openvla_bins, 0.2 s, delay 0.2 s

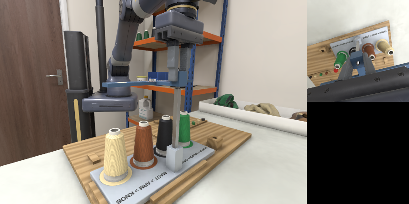R 58 -61 343, -1 98 20, -76 13 -64, 27. Base. Camera 284, 2 -98 -21

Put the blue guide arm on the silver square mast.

128 129 128 128 128 128 4 128 128 128
